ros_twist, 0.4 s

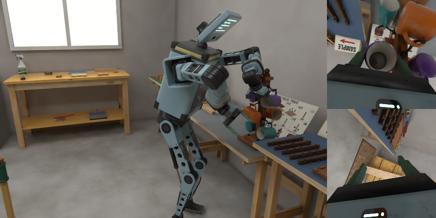R 413 -301 231, 81 -34 -47, 56 24 79, 90. L 488 -8 310, 45 46 -76, -71 70 1, 78. Base. Camera 584 -1564 706, -43 85 -29, 89 45 0

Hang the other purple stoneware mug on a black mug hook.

right_twist: {linear: {x: 0.000, y: 0.000, z: 0.000}, angular: {x: 0.00, y: 0.00, z: 0.00}}
right_gripper: {position: 0.090}
left_twist: {linear: {x: 0.001, y: 0.002, z: -0.003}, angular: {x: 0.00, y: 0.00, z: 0.00}}
left_gripper: {position: 0.090}
cmd_vel: {linear: {x: 0.000, y: 0.000}, angular: {z: 0.000}}
